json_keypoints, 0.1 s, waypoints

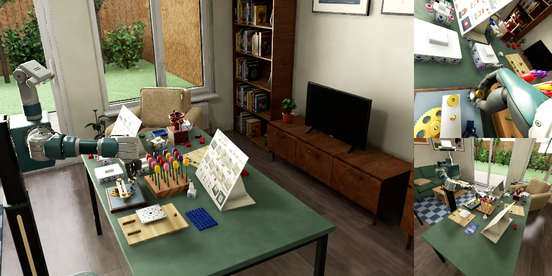R 463 84 847, -2 0 -100, 63 78 -1, 20, tips 15 28 124, 23 64 125, 6 63 125, -10 40 62, -21 39 57. Base. Camera 90 -1713 1787, 39 84 -38, 90 -43 -4
{"arm": {"points": [464.7, 83.9, 966.9, 450.0, 68.3, 847.1, 475.5, 99.6, 846.7], "thumb": [15.0, 28.4, 124.3], "index": [23.5, 64.3, 125.4], "middle": [6.4, 63.4, 125.0], "ring": [-9.7, 40.2, 62.2], "little": [-21.3, 39.0, 56.7]}, "base": [0.0, 0.0, 0.000]}

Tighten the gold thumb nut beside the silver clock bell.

{"arm": {"points": [464.7, 83.6, 967.3, 451.8, 70.6, 847.3, 473.6, 100.1, 847.4], "thumb": [15.6, 32.0, 123.2], "index": [23.4, 63.1, 125.3], "middle": [6.4, 62.3, 124.9], "ring": [-9.9, 39.9, 65.8], "little": [-20.8, 38.9, 59.7]}, "base": [-0.5, -0.6, 0.000]}
